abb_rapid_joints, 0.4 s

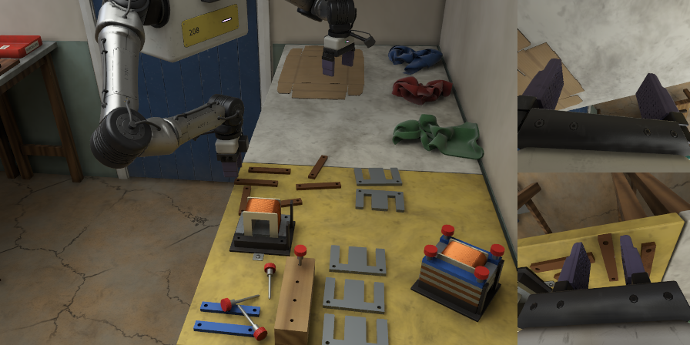R joints 56 41 -104 132 43 -82 65, 270 -134 49, 4 2 -100, -54 84 0, 40. L joints -19 62 7 144 64 -103 44, 263 364 179, 0 0 -100, 0 -100 0, 94. Torso joints 405. Base. Camera 1146 -953 793, -58 61 -54, 74 67 -4
T_ROB_R: MoveAbsJ [55.7,41.1,-104.5,132.3,43.3,-81.5,65.4], vmax, fine, tool0;
T_ROB_R: g_MoveTo 40.4;
T_ROB_L: MoveAbsJ [-19.0,62.2,7.3,143.8,63.5,-103.2,44.3], vmax, fine, tool0;
T_ROB_L: g_MoveTo 94.0;
Set_torso [405.0];
Set_base [0.0,0.0,0.0];

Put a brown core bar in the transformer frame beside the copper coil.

T_ROB_R: MoveAbsJ [54.1,40.5,-105.2,129.9,41.5,-79.9,64.7], vmax, fine, tool0;
Set_base [0.0,0.1,0.0];
